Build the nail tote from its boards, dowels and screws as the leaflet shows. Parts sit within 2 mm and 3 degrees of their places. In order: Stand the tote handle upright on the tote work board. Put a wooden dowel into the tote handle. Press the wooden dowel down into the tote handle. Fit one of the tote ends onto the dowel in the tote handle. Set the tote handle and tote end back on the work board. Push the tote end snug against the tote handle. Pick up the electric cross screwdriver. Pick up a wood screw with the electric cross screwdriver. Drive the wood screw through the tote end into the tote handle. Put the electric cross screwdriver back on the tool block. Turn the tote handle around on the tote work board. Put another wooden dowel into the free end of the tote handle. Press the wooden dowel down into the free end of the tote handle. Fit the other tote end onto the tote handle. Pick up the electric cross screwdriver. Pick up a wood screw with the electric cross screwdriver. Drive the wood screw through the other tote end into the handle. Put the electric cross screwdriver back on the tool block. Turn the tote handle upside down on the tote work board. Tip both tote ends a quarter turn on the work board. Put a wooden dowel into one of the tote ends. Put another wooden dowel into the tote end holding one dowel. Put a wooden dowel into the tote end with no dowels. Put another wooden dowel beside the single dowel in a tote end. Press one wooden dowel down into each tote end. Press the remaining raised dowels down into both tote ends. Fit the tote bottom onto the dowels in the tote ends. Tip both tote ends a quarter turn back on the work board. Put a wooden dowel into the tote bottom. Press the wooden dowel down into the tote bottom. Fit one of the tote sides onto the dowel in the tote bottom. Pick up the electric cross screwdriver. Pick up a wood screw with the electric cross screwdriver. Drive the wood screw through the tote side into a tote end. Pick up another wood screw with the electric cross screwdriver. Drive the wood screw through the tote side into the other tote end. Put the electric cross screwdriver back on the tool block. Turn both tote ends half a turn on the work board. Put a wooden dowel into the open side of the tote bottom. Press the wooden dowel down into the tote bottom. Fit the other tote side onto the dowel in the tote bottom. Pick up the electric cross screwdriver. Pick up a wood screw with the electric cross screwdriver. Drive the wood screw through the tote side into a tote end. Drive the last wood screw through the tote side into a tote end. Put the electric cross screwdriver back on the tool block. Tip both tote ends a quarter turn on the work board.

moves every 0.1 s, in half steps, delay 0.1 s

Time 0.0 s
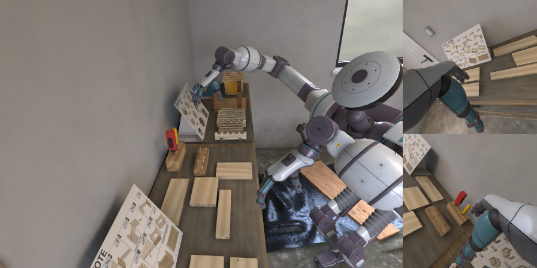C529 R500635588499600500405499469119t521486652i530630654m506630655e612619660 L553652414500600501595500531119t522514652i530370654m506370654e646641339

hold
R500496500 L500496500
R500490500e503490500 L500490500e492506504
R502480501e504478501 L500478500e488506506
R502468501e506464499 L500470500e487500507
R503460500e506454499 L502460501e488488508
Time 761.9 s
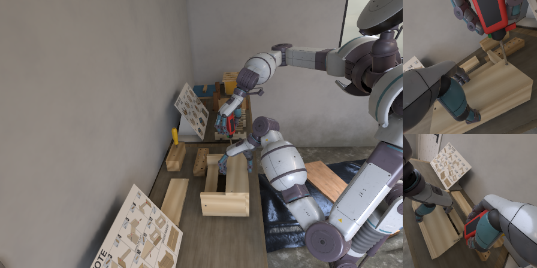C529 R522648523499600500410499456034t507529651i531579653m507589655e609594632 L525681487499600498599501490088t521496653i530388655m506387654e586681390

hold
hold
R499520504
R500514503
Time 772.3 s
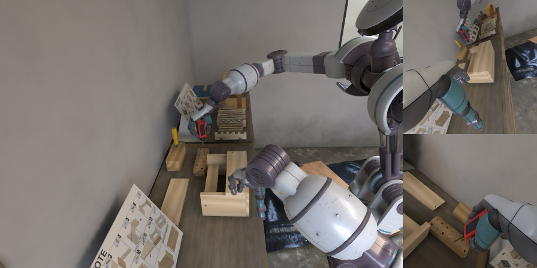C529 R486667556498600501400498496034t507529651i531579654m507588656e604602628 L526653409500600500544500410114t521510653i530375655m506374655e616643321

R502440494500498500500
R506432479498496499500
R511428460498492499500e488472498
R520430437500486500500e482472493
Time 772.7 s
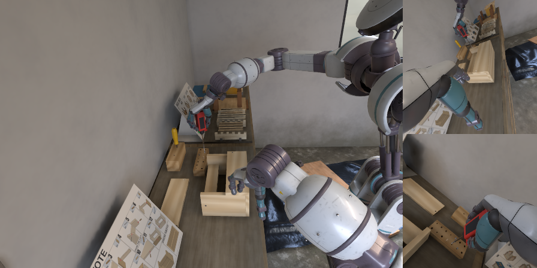C529 R487655554498600500400498495034t507529651i531579654m507588656e604598629 L526653409500600500544500410114t521510653i530375655m506374655e616643321

R527430419500482500500e476474488
R530430409500480500500e470476483
R531432407500480500500e465476480
R528434407500480500500e462478477
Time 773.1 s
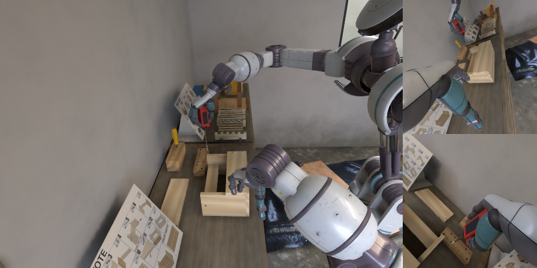C529 R492642538498600500402498482034t507529651i531579654m507588656e600593627 L526653409500600500544500410114t521510653i530375655m506374655e616643321

R528430407498480499500e460474473
R528432407500480497500e457472471
R531434407501480498500e455472469
R531442404500478500500e454476465
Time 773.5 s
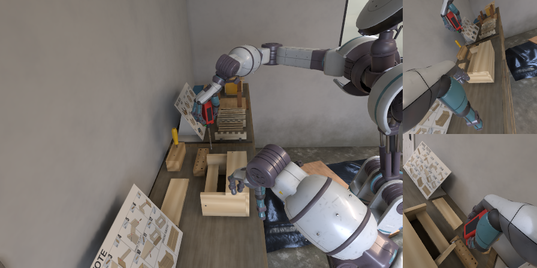C529 R498628519498600500405498469034t507529651i531579654m507588656e592588622 L526653409500600500544500410114t521510653i530375655m506374655e616643321

R532454403500478500500e453480462
R532474400498480499500e451488458
R536496395498480499500e448498453
R535512392498480499500e446506449
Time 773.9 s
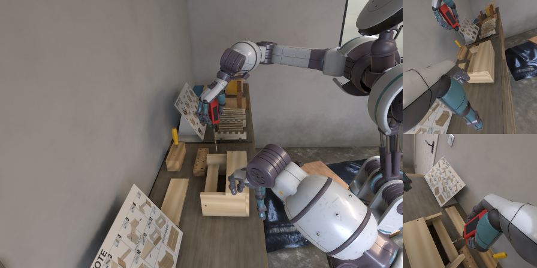C529 R504621499499600499410498456034t507529651i531579654m507588656e582584614 L526653409500600500544500410114t521510653i530375655m506374655e616643321

R535516390500480500500e447508445
R535516390500480500500e446508439
R537518391499480502500e448508437
R537522394497480500500e449512436
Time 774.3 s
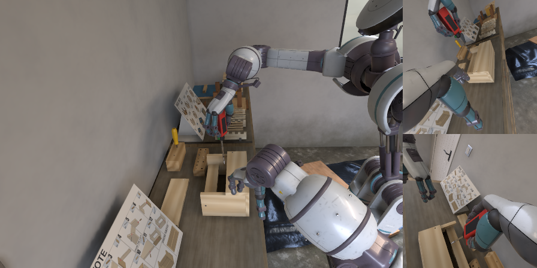C529 R511624477499600499417499444034t507529651i531579654m507588656e571585603 L526653409500600500544500410114t521510653i530375655m506374655e616643321

R535522400497482500500e452514436
R527522419500484500500e463514444
R519530441500488500500e474518459
R509526469e489516478
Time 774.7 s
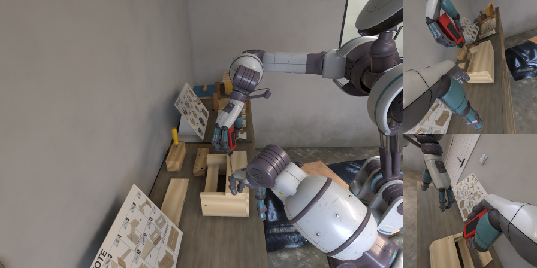C529 R517630459499600499425499434034t507529651i531579654m507588656e562588590 L526653409500600500544500410114t521510653i530375655m506374655e616644321

R504522488e498514493
R502510501e502508501
Re500504503
hold
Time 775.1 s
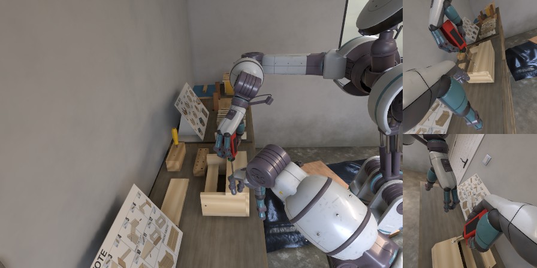C529 R518634456499600499426498433034t507529651i531579654m507588656e560591587 L526653409500600500544500410114t521510653i530375655m506374655e616643321

hold
hold
R500500497t512540488i498477491
R499500494500500503500
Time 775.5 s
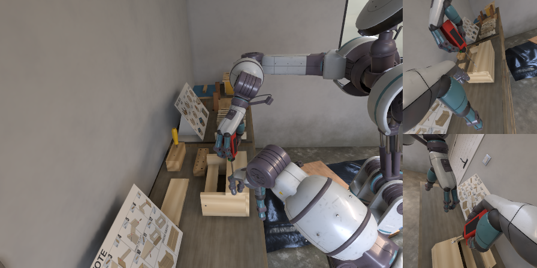C529 R518634456499600499426498433034t507529651i531579654m507588656e560591588 L526653409500600500544500410114t521510653i530375655m506374655e616643321

R500502490502500504500
R500504487502500507500
R501506486502500507500
R500506487502500507500
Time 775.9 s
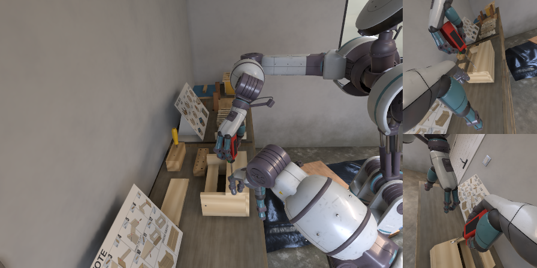C529 R517635454496600499426496433035t508528651i530579654m507588655e559591586 L526653409500600500544500410114t521510653i530375655m506374655e616643321

R500502490
R499502492502500504500
hold
hold
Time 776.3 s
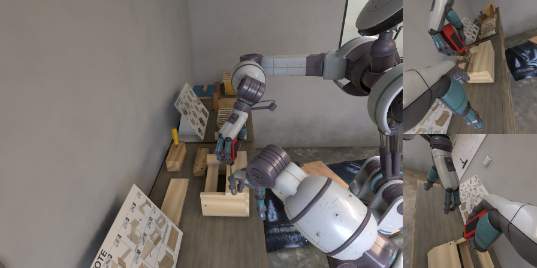C529 R517636452493600501426495433035t508528651i530579654m507588655e558592584 L526653409500600500544500410114t521510653i530375655m506374655e616643321

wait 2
Rt510540488
R500500500
R500502500
R502504501
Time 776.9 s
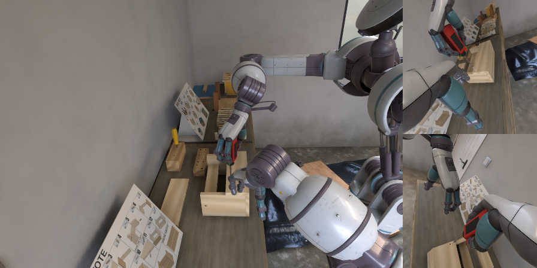C529 R517636452492600501426495433035t507528651i530579654m507588655e558592584 L526653409500600500544500410114t521510653i530375655m506374655e616644321

R502504501
R500504500
R500504500
hold
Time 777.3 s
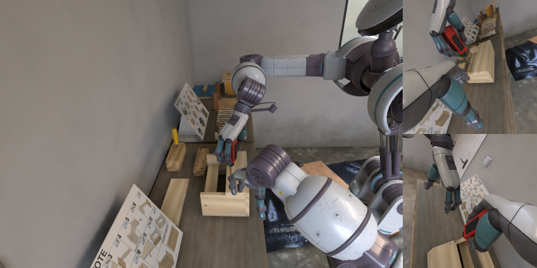C529 R517637452492600501426495433035t507528651i530579654m507588655e558593584 L526653409500600500544500410114t521510653i530375655m506374655e616644321

R503502500
R501502498
R500504500
R500504500
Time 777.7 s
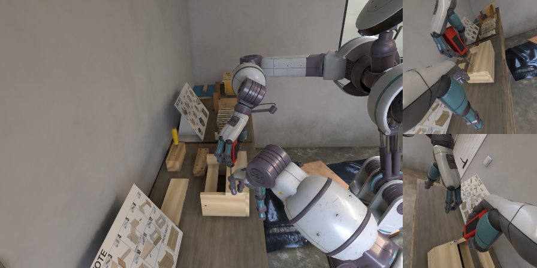C529 R517638452492600501426495433035t507528651i530579654m507588655e558593584 L526653409500600500544500410114t521510653i530375655m506374655e616644321

R502504501
hold
R500502500
R500502500
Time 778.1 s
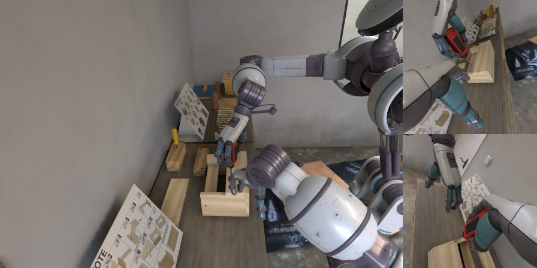C529 R517639452492600501426495433035t507528651i530579654m507588655e558594584 L526653409500600500544500410114t521510653i530375655m506374655e616644321

R500504500
R500502500
R500502500
R500502500
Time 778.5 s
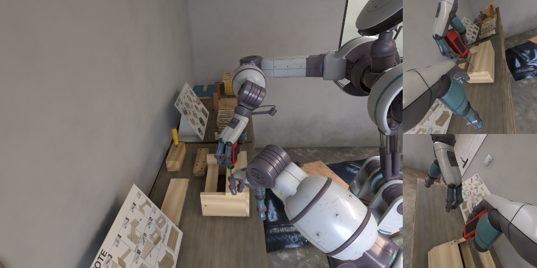C529 R517640452492600501426495433035t507528651i530579654m507588655e558595584 L526653409500600500544500410114t521510653i530375655m506374655e616644321

R500504500t509540487
hold
hold
hold
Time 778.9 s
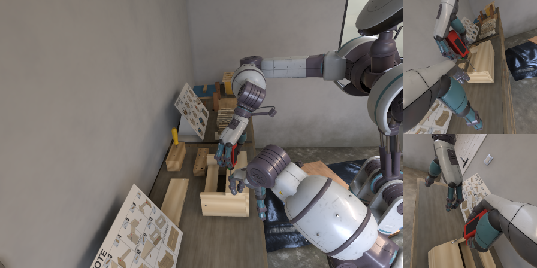C529 R517641452492600501426495433034t506529651i530579654m507588656e558595584 L526653409500600500544500410114t521510653i530375655m506374655e616644321

R503498500
R503500500
R500504500
R500504500
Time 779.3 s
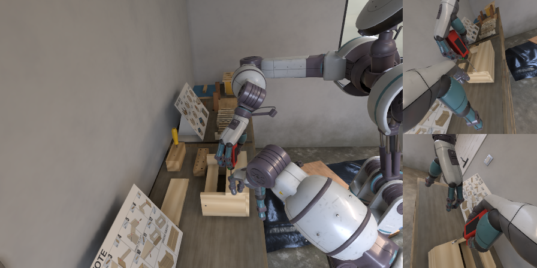C529 R517641452492600501426495433034t506529651i530579654m507588656e558595584 L526653409500600500544500410114t521510653i530375655m506374655e616644321

R500504500
R500504500
R500504500
R500504500
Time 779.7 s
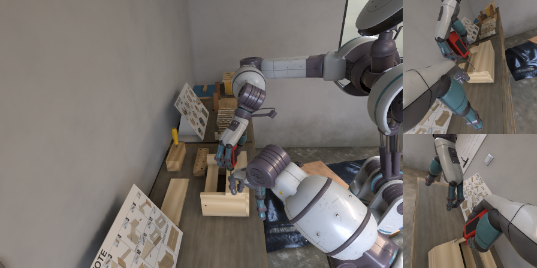C529 R517642452492600501426495433034t506529651i530579654m507588656e558596584 L526653409500600500544500410114t521510653i530375655m506374655e616644321

R500504500
R500504500
hold
hold
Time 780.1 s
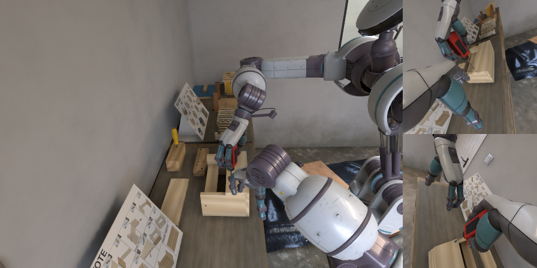C529 R517643452492600501426495433034t506529651i530579654m507588656e558596584 L527653409500600500544500410114t521510653i530375655m506374655e616644321

R500506500
R500510500
R500514500t512540488
R499516502
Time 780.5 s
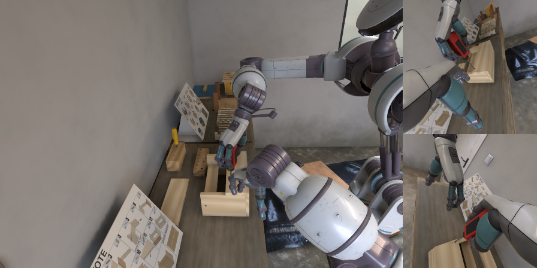C529 R517643452492600501426495433034t504529651i530578654m507588655e558597584 L527653409500600500544500410114t521510653i530375655m506374655e616644321

R499516502
R499518502
hold
Rt514539489m499483495
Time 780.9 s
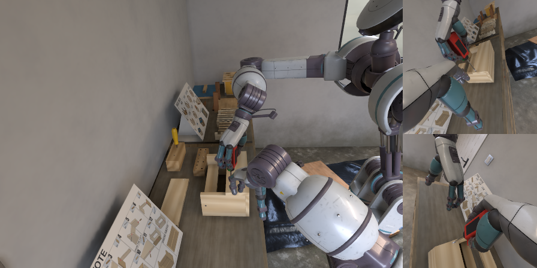C529 R517643452492600501426494433034t504529651i530578654m507588655e558597583 L527653409500600500544500410114t521510653i530375655m506374655e616644321

Rt520540488i499479492m499482494
hold
R499516502
R499516502
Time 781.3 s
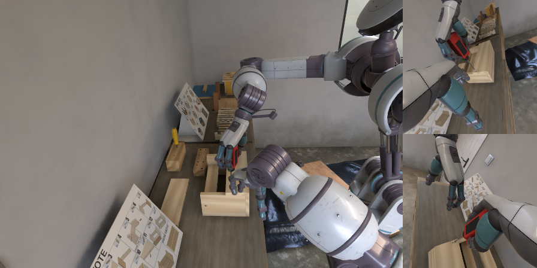C529 R517643452492600501426494433035t508528651i530579654m507587655e558597584 L527653409500600500544500410114t521510653i530375655m506374655e616644321

Rt514541487
R497518500
hold
hold
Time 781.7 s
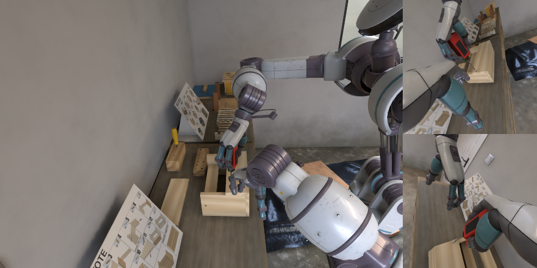C529 R517644452492600501426495432035t508528651i530579654m506587655e558597583 L527653409500600500544500410114t521510653i530375655m506374655e616644321

Rt516541487
hold
R499518502
hold
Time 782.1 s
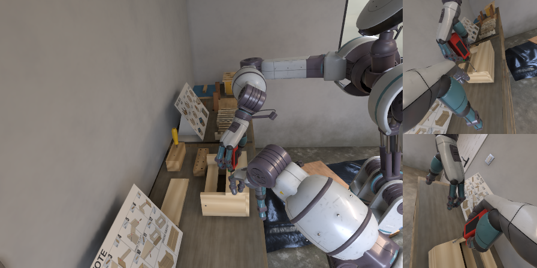C529 R517644452492600501426495432035t509528652i530579654m506587655e558597583 L527653409500600500544500410114t521510653i530375655m506374655e616644321

hold
hold
hold
R497518500
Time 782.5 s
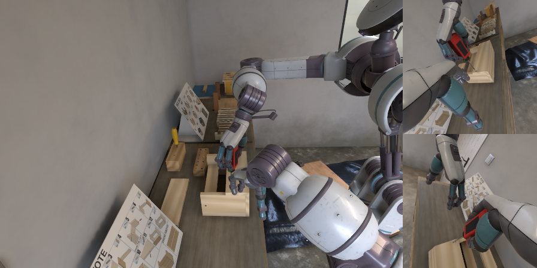C529 R517644452492600501427495432035t509528652i530579654m506587655e558597584 L527653409500600500544500410114t521510653i530375655m506374655e616644321

R497520500
R497522500
R499524502
hold
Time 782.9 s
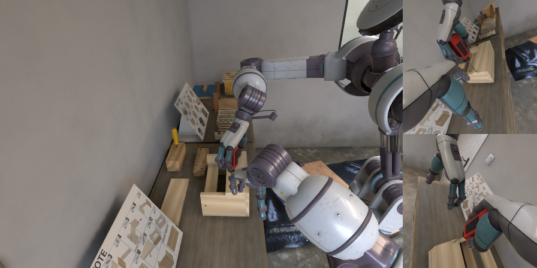C529 R517644452492600501427495432035t509528652i530579654m506587655e558598583 L527652409500600500544500410114t521510653i530375655m506374655e616643321

R497524500
R497526500
hold
hold
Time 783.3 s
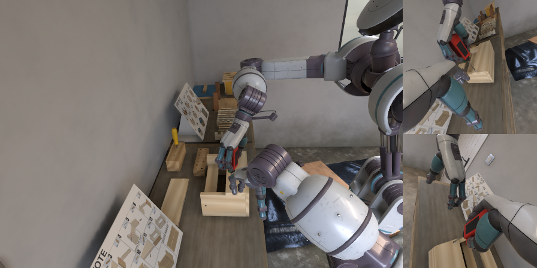C529 R518645452491600501427495432035t508528651i530579654m507587655e558598583 L527653409500600500544500410114t521510653i530375655m506374655e616644321

hold
R497524500
R497526500
hold
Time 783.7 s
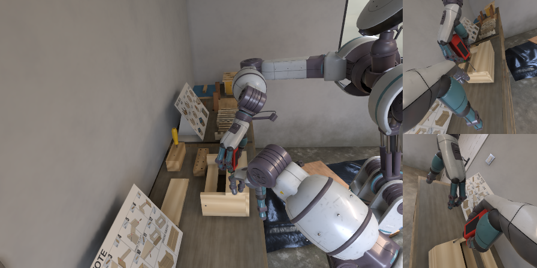C529 R518645452491600501427495432035t508528651i530579654m507587655e558598583 L527653409500600500544500410114t521510653i530375655m506374655e616644321

hold
hold
R496524502
R497526503
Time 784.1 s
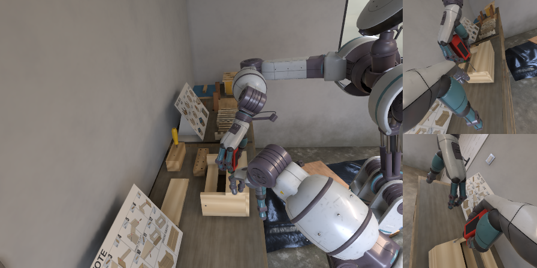C529 R518645452491600501427495432035t508528651i530579654m507588655e558598583 L527653409500600500544500410114t521510653i530375655m506374655e616644321

hold
hold
hold
R497526500
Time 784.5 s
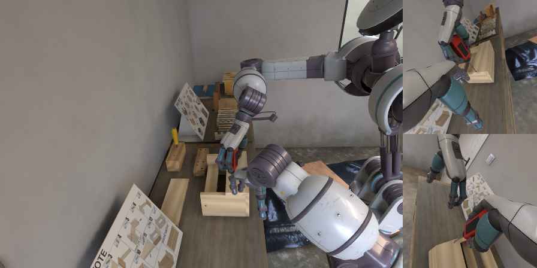C529 R518646452491600501427494432035t507528651i530579654m507588655e559599584 L527653409500600500544500410114t521510653i530375655m506374655e616644321

hold
hold
R496526502
hold
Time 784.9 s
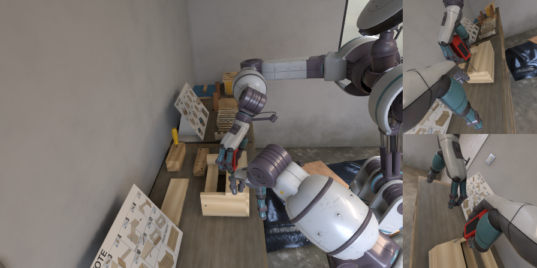C529 R518646452491600501427494432035t507528651i530579654m507588655e558599583 L527652409500600500544500410114t521510653i530375655m506374655e616644321

hold
R497526503
hold
R496526502
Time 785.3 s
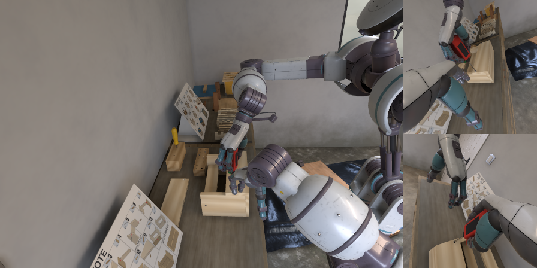C529 R518646452491600501427494432034t507528651i530579654m507588655e559599583 L527652409500600500544500410114t521510653i530375655m506374655e616644321

R497526500
hold
R497526503
R497526503
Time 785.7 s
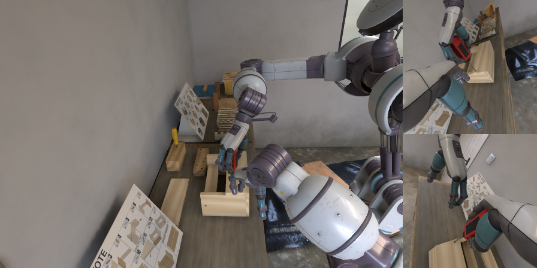C529 R518647452491600501427494432034t506528651i530579654m507588655e559599583 L527652409500600500544500410114t521510653i530375655m506374655e616644321

hold
R496526502
R496528502
hold
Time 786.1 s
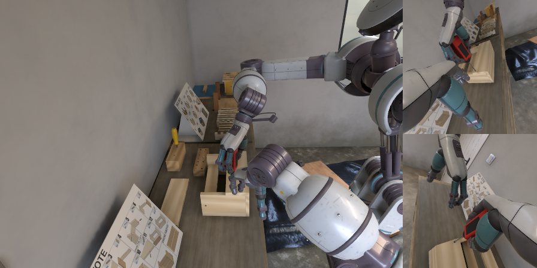C529 R518647452491600501427494432034t506528651i530579653m507588655e559599584 L527652409500600500544500410114t521510653i530375655m506374655e616644321

hold
hold
hold
hold
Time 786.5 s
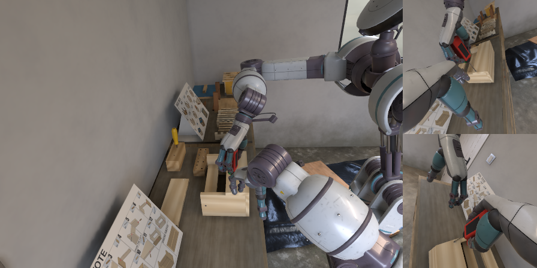C529 R518647452491600501427494432034t506528651i530579653m507588655e559600584 L527652409500600500544500410114t521510653i530375655m506374655e616644321

hold
R497528503
hold
hold
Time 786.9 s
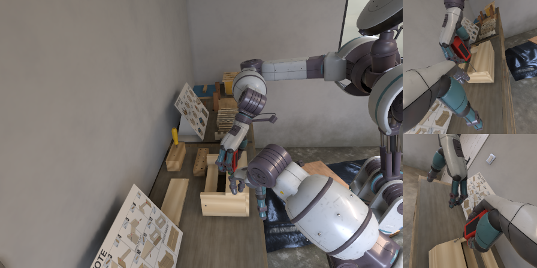C529 R518647452491600501427494432034t506528651i530578653m507588655e559600584 L527652409500600500544500410114t521510653i530375655m506374655e616644321

hold
hold
R496528502
hold
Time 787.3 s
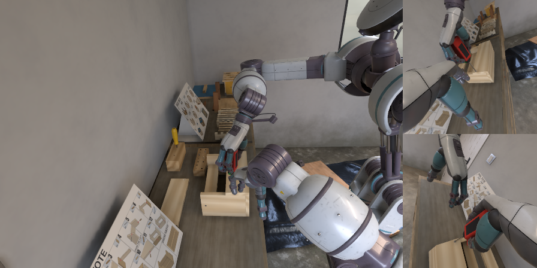C529 R518647452491600501427494432034t506528651i530578653m507588655e559600584 L527652409500600500544500410114t521510653i530375655m506374655e616644321

hold
hold
hold
R497528503
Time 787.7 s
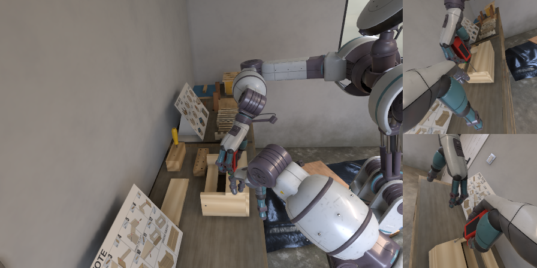C529 R518648452491600501427494432034t505528651i530578653m507588655e559600584 L527652409500600500544500410114t521510653i530375655m506374655e616644321

hold
hold
R496528502
hold
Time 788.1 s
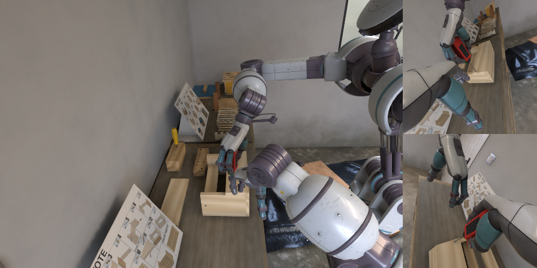C529 R518648452491600501427494432034t505528651i530578653m507588655e559600584 L527652409500600500544500410114t521510653i530375655m506374655e616643321

hold
R497528503
hold
R497528503
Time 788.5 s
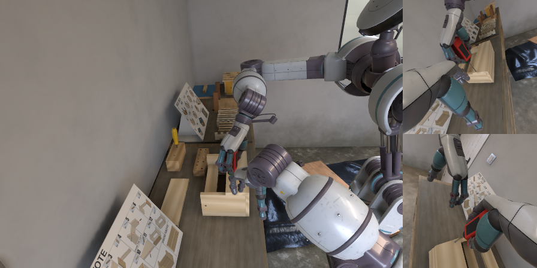C529 R518648451491600501427494431034t505528651i530578653m507588655e559600583 L527652409500600500544500410114t521510653i530375655m506374655e616644321

hold
hold
R496528502
hold
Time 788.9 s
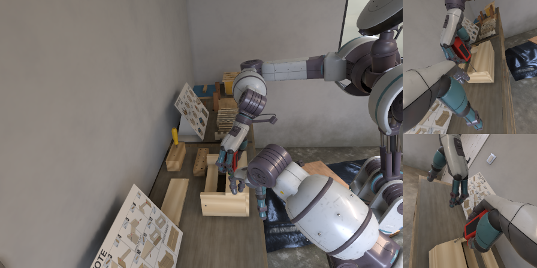C529 R518648451491600501427494431034t505528651i530578653m507588655e559600584 L527652409500600500544500410114t521510653i530375655m506374655e616644321

R497528503
R497528503
hold
hold
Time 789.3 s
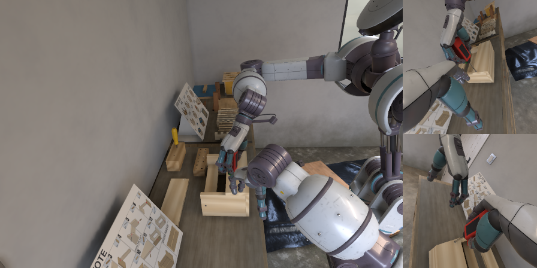C529 R518648451491600501427494431034t505528651i530578653m507588655e559600584 L527652409500600500544500410114t521510653i530375655m506374655e616643321

R497530503
R497528503
hold
hold
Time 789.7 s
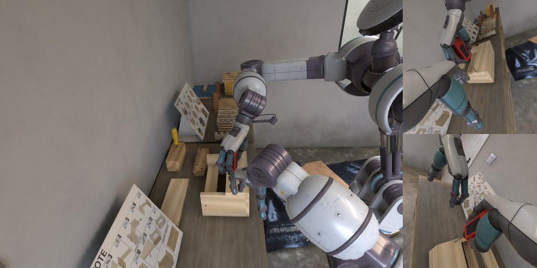C529 R518648451491600501427494431034t504529651i530578653m507588655e559600584 L527652409500600500544500410114t521510653i530375655m506374655e616643321

hold
hold
hold
R497528503
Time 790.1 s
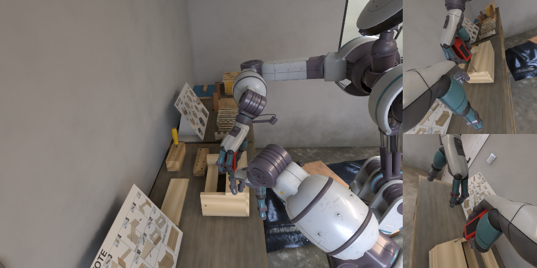C529 R518648451491600501427494431034t504529651i530578653m507588655e559601584 L527652409500600500544500410114t521510653i530375655m506374655e616644321

hold
hold
R496530502
hold
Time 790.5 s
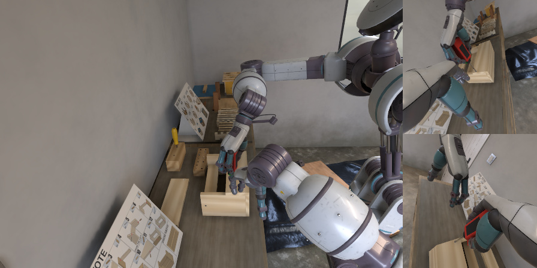C529 R518648451491600501428494431034t504529651i530578653m507588655e559601584 L527652409500600500544500410114t521510653i530375655m506374655e616643321

R497528503
hold
hold
hold
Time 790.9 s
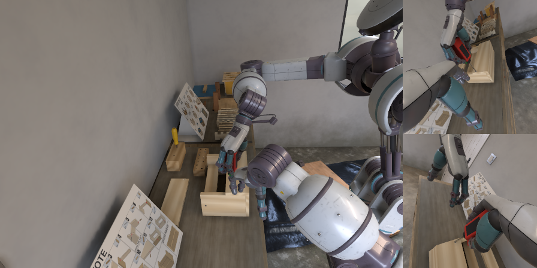C529 R518649451491600501428494431034t504529650i530577653m507588655e559601584 L527652409500600500544500410114t521510653i530375655m506374655e616644321

R497528503
hold
hold
hold
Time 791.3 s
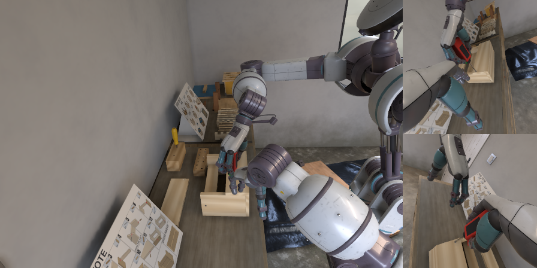C529 R518649451491600501428494431034t504529650i530577653m507588655e559601584 L527652409500600500544500410114t521510653i530375655m506374655e616643321

hold
hold
hold
hold
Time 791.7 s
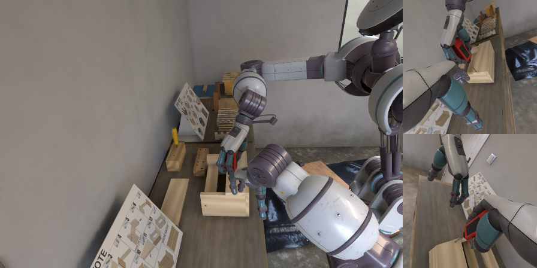C529 R518649451491600501427494431034t504529651i530578653m507588655e559601584 L527652409500600500544500410114t521510653i530375655m506374655e616643321

hold
R497528503
hold
hold
